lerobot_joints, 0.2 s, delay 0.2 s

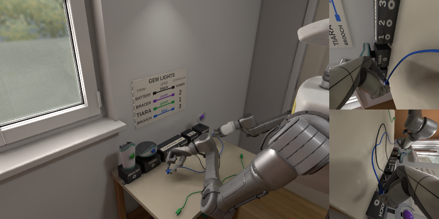R joints 0 65 -40 103 -30 -3 17, 558 -369 59, 79 -19 -59, 23 97 0, 0, tips 17 39 134, 18 61 136, 7 48 67, -11 47 60. L joints 28 2 -55 80 -37 -105 30, 580 88 64, 4 80 -60, -100 5 0, 1, tips 16 -38 134, 17 -61 136, 7 -49 67, -11 -47 60. Torso joints 803. Base. Camera 68 752 777, 58 -71 -41, -78 -63 -1
{"right_j1.pos": 0.5, "right_j2.pos": 64.6, "right_j3.pos": -40.2, "right_j4.pos": 103.1, "right_j5.pos": -29.9, "right_j6.pos": -2.7, "right_j7.pos": 16.6, "right_grip.pos": 0, "right_thumb_x.pos": 16.6, "right_thumb_y.pos": 38.6, "right_thumb_z.pos": 133.5, "right_index_x.pos": 17.9, "right_index_y.pos": 61.1, "right_index_z.pos": 135.9, "right_middle_x.pos": 6.7, "right_middle_y.pos": 48.5, "right_middle_z.pos": 67.5, "right_ring_x.pos": -11.2, "right_ring_y.pos": 47.0, "right_ring_z.pos": 59.9, "left_j1.pos": 28.0, "left_j2.pos": 2.0, "left_j3.pos": -55.3, "left_j4.pos": 80.1, "left_j5.pos": -37.1, "left_j6.pos": -104.6, "left_j7.pos": 30.0, "left_grip.pos": 1, "left_thumb_x.pos": 16.5, "left_thumb_y.pos": -37.7, "left_thumb_z.pos": 134.0, "left_index_x.pos": 17.1, "left_index_y.pos": -61.4, "left_index_z.pos": 136.0, "left_middle_x.pos": 7.1, "left_middle_y.pos": -49.1, "left_middle_z.pos": 67.3, "left_ring_x.pos": -11.1, "left_ring_y.pos": -46.7, "left_ring_z.pos": 59.7, "t1.pos": 802.6, "forward.pos": 0.0, "left.pos": 0.0, "turn_left.pos": 0.0}

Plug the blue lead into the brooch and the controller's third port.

{"right_j1.pos": 7.2, "right_j2.pos": 64.7, "right_j3.pos": -42.1, "right_j4.pos": 92.7, "right_j5.pos": -28.2, "right_j6.pos": 13.3, "right_j7.pos": 13.6, "right_grip.pos": 0, "right_thumb_x.pos": 20.6, "right_thumb_y.pos": 68.4, "right_thumb_z.pos": 120.7, "right_index_x.pos": 22.9, "right_index_y.pos": 31.0, "right_index_z.pos": 120.8, "right_middle_x.pos": 6.7, "right_middle_y.pos": 48.5, "right_middle_z.pos": 67.5, "right_ring_x.pos": -11.2, "right_ring_y.pos": 47.1, "right_ring_z.pos": 60.0, "left_j1.pos": 28.2, "left_j2.pos": 6.6, "left_j3.pos": -63.4, "left_j4.pos": 87.4, "left_j5.pos": -34.0, "left_j6.pos": -96.7, "left_j7.pos": 25.9, "left_grip.pos": 0, "left_thumb_x.pos": 19.5, "left_thumb_y.pos": -62.1, "left_thumb_z.pos": 124.9, "left_index_x.pos": 22.6, "left_index_y.pos": -35.1, "left_index_z.pos": 124.3, "left_middle_x.pos": 7.0, "left_middle_y.pos": -48.8, "left_middle_z.pos": 67.8, "left_ring_x.pos": -11.0, "left_ring_y.pos": -46.8, "left_ring_z.pos": 59.7, "t1.pos": 803.0, "forward.pos": 0.1, "left.pos": 0.0, "turn_left.pos": 0.0}
